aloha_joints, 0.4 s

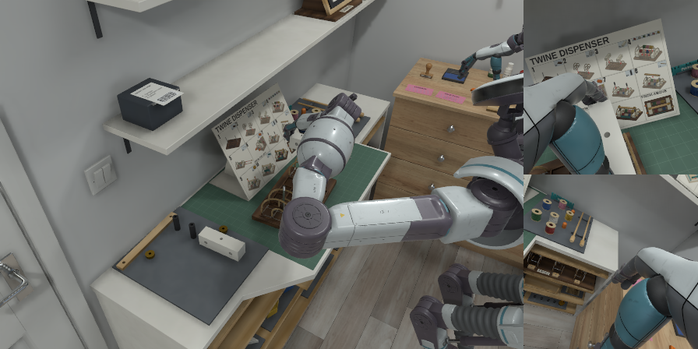R joints -6 72 87 132 93 -98 25, 432 -508 290, 0 0 -100, 100 0 0, 119, tips 21 -14 152, 30 130 154, 6 130 155. L joints 128 61 -79 128 61 -82 92, 700 184 196, 13 -27 -96, -94 -34 -4, 119, tips 22 26 145, 30 -140 147, 6 -140 149. Torso joints 293. Base. Camera -72 1154 1034, 57 -53 -63, -69 -72 -1
[2.234, 1.062, -1.376, 2.232, 1.059, -1.438, 1.612, 1.00, 0.022, 0.026, 0.145, 0.030, -0.140, 0.147, 0.006, -0.140, 0.149, -0.111, 1.261, 1.516, 2.303, 1.616, -1.702, 0.429, 1.00, 0.021, -0.014, 0.152, 0.030, 0.130, 0.154, 0.006, 0.130, 0.155, 0.293, 0.000, 0.000, 0.000]

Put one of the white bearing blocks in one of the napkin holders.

[2.235, 1.061, -1.375, 2.231, 1.059, -1.440, 1.612, 1.00, 0.020, 0.022, 0.146, 0.030, -0.125, 0.152, 0.006, -0.134, 0.150, -0.111, 1.261, 1.516, 2.303, 1.616, -1.702, 0.429, 1.00, 0.021, -0.014, 0.152, 0.030, 0.130, 0.154, 0.006, 0.130, 0.155, 0.293, 0.000, 0.000, 0.000]
